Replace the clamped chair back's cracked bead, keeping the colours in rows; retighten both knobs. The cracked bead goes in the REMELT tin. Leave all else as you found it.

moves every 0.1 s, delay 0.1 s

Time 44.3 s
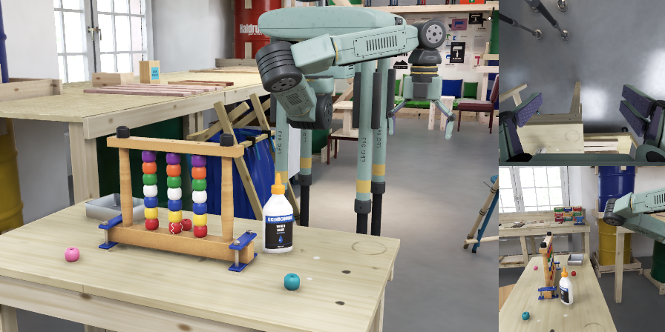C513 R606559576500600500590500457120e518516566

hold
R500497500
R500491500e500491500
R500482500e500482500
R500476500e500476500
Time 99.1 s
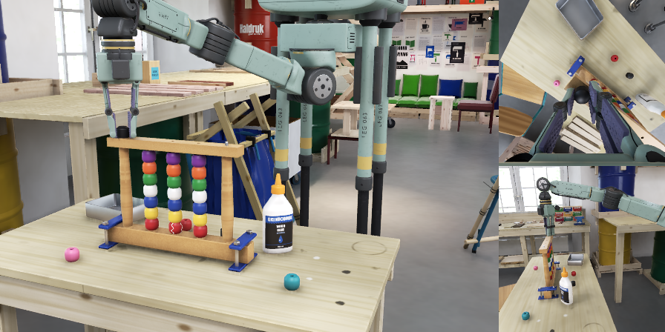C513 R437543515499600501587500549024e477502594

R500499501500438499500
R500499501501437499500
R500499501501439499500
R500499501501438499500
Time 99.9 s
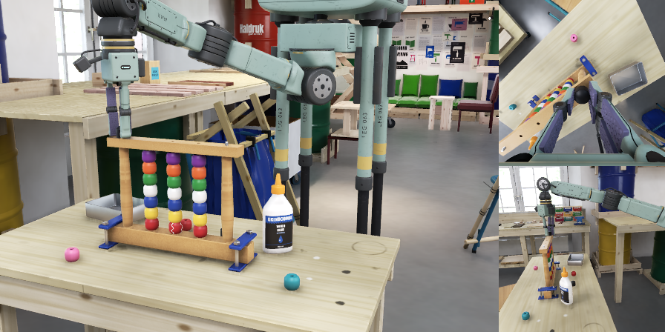C513 R437543515500600500434500575024e476504593

R499499500500438500500
R499499500500438500500
R499499500500438500500
R499499500500438500500
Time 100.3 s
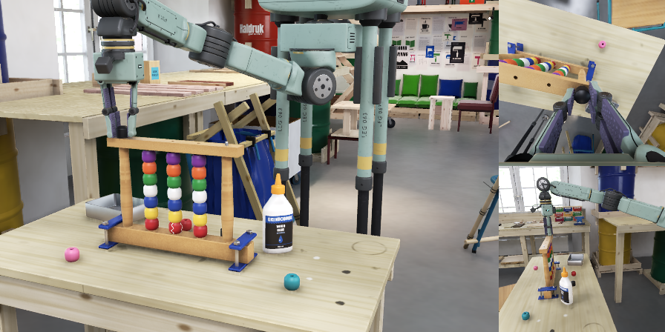C513 R437543515500600501400500495024e477505593

R499499500500438500500
R499499500500438500500
R499499500500438500500
R499499500500437499500
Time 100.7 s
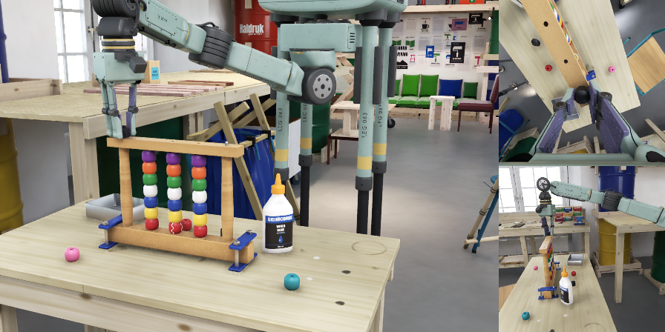C513 R437543515500600501450500413024e476505593

R499499500500437499500
R500498500500438500500
R500497500500437500500
R500497500500438500500
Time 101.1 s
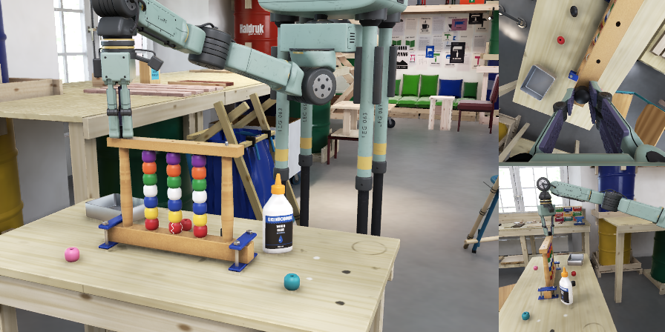C513 R437543515500600500527500404024e476506593

R500496500500441500500
R500496500500462500500
R500496500500485500500
R500496500500497500500
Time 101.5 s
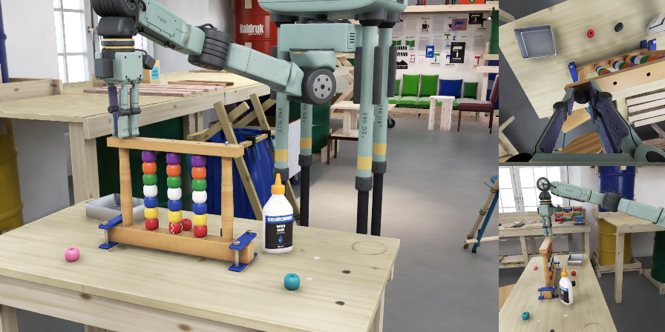C513 R437543515500600500581500441024e476506593

hold
hold
R500496500500501500511
hold
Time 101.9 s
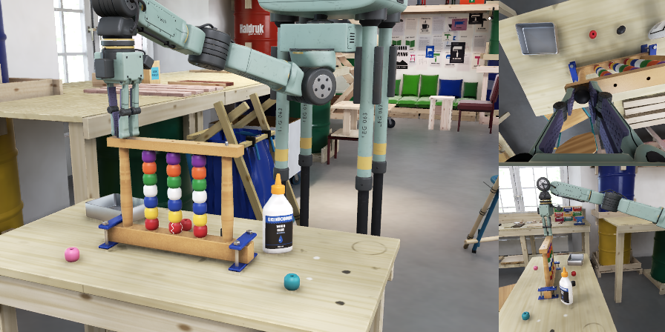C513 R437543515500600500581500442023e476506593

hold
hold
R500501500500504500500
R500500500500524500500
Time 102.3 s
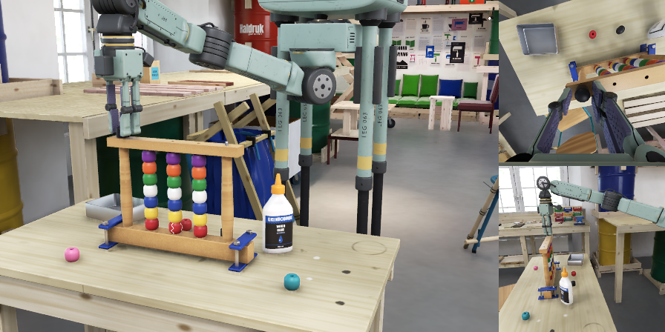C513 R437542515500600500581500441035e476506593

R500500500500547500500
R501500500500560500500
R501501500500563500500
R500500500500561500500
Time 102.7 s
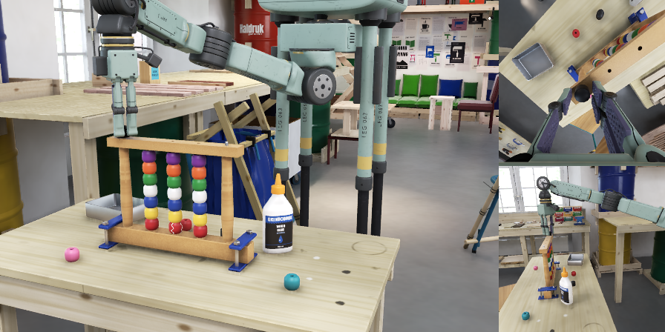C513 R437542515500600501527501404035e476505593

R500500500500563500500
R500500500500563501500
R500501500500562501500
R500501500500561500500
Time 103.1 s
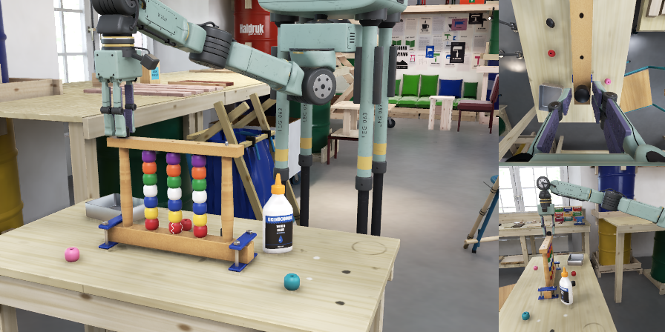C513 R437542515499600501441500419035e477505593

R500501500500562500500
R500500500500563500500
R500500500500561500500
R500500500500563501500
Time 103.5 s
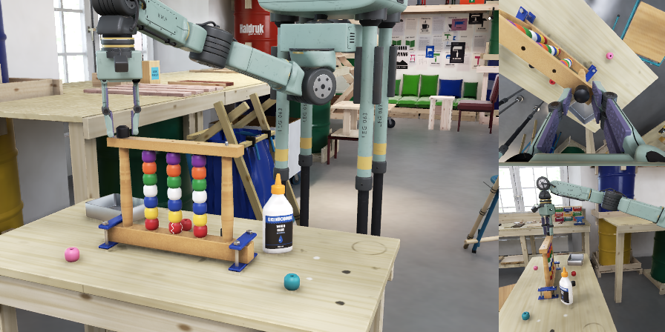C513 R437542515500600501400500495035e477505592

R500500500500562501500
R500500500499562500500
R500500500499561500500
R500500500500563500500e501495501
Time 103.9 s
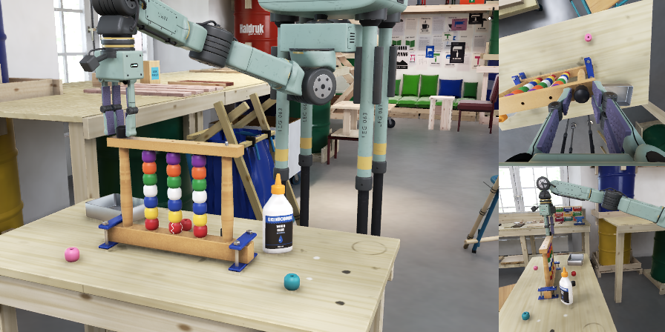C513 R437543515500600500433500575035e477504593

R500500500500563500500
R500500500500562501500
R500501501500561500500
R500501500500562500500
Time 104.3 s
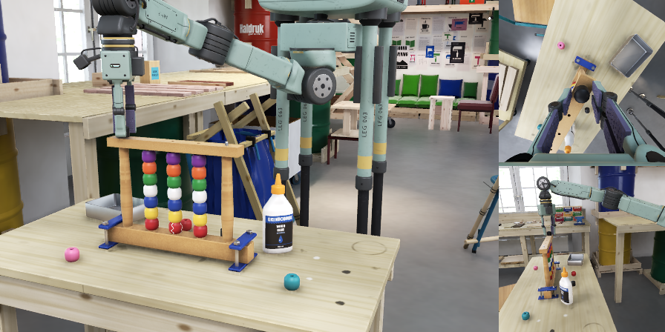C513 R437543515500600500517500599035e477502594

R500500500500562500500
R500500500500562500500
R500500500500563500500
R500501500500562500500
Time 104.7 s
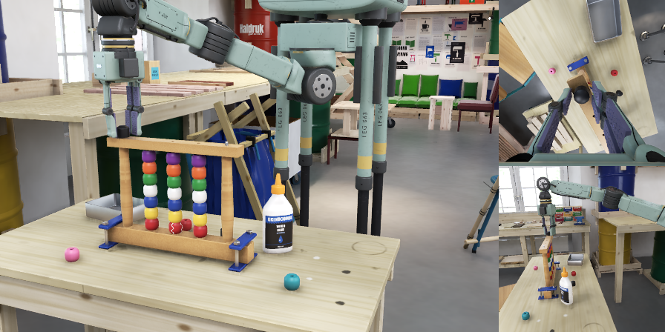C513 R437543515500600500588500548035e477501594

R500501500500558500465
R500500500500538500500
hold
R500500500500502500500
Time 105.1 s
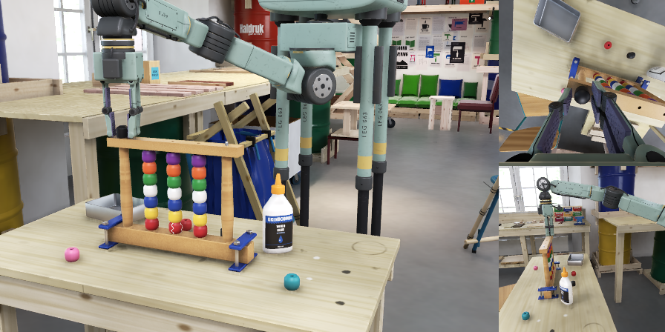C513 R437543515500600500599500484027e477501594

hold
hold
hold
hold
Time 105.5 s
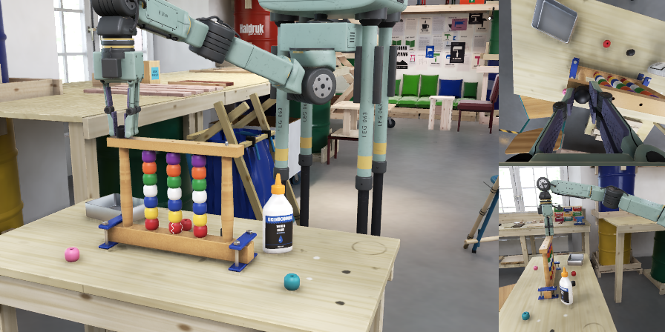C513 R437543515500600500599500484024e477501594

R500500500500496500500
R500500500500475500500
R500500500500452500500
R500500500501440500500
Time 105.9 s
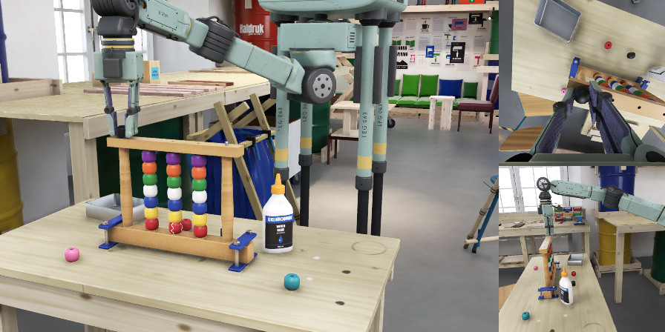C513 R437543515500600500600500506024e477501594

R500500500501437500500
R500500501500438500500
R500500501500439499500
R500500501501438499500
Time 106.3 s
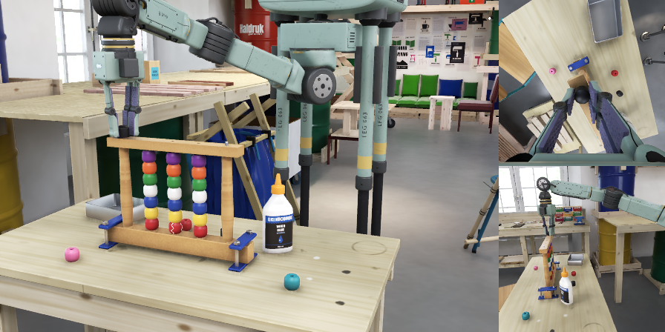C513 R437543515500600500549500587024e477502594

R500500501501437500500
R500500501501437500500
R500500501501439500500
R500500501501438500500
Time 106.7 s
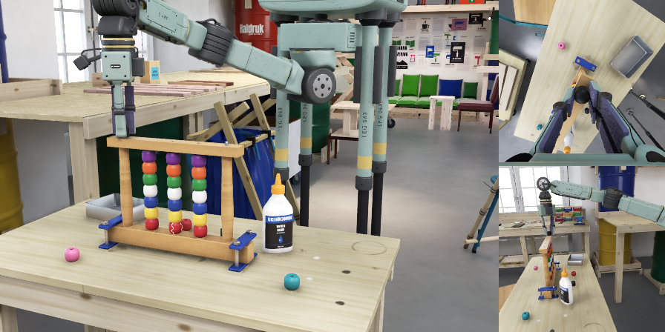C513 R437543515500600500473500596024e476503594

R500500501501437500500
R500500501501438500500
R499500501501438500500
R499500501501437500500
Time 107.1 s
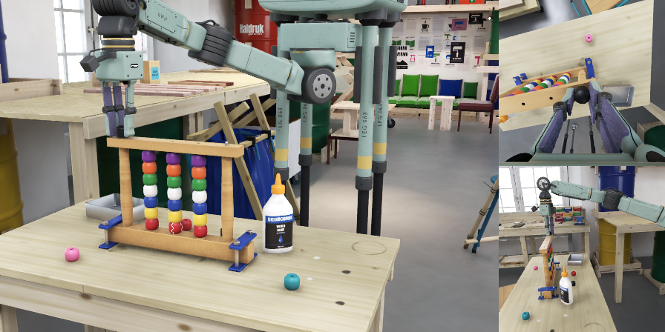C513 R437543515500600500408500538024e476504594

R499500501501438500500
R499500501500438500500
R499500501500438500500
R499500501500439500500
